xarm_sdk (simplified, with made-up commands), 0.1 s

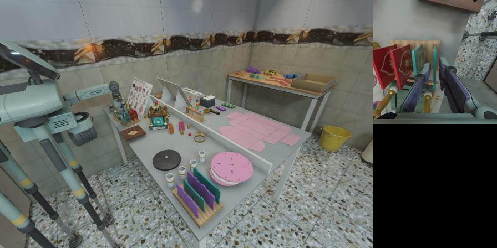R 519 300 91, 0 0 -100, -98 -18 0, 18. Base. Camera 265 -942 663, 51 70 -51, 79 -61 -4
arm.set_servo_cartesian([518.7, 299.7, 91.2, -179.9, 0.1, -79.7])
arm.set_gripper_position(125)
base.move(0.0, 0.0, 0.0)

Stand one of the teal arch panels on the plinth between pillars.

arm.set_servo_cartesian([518.7, 299.7, 86.2, -179.9, 0.1, -79.6])
arm.set_gripper_position(0)
base.move(0.0, -0.1, 0.0)
